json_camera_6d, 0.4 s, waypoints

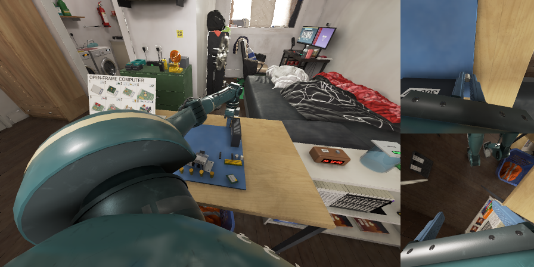R 397 250 17, 0 76 65, -54 -55 64, 110. L 166 -52 785, 0 77 64, 36 -60 72, 13. Base. Head 57 40. Camera 497, 0 -77 -64
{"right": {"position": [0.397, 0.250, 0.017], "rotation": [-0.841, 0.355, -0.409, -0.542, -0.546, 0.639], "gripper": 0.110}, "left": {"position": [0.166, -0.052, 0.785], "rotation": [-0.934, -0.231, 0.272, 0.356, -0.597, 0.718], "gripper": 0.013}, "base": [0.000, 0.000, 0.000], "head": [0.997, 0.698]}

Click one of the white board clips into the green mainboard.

{"right": {"position": [0.397, 0.250, 0.016], "rotation": [-0.840, 0.349, -0.416, -0.543, -0.540, 0.643], "gripper": 0.110}, "left": {"position": [0.163, -0.111, 0.727], "rotation": [-0.934, -0.223, 0.278, 0.356, -0.594, 0.721], "gripper": 0.000}, "base": [0.000, 0.000, 0.000], "head": [0.996, 0.697]}
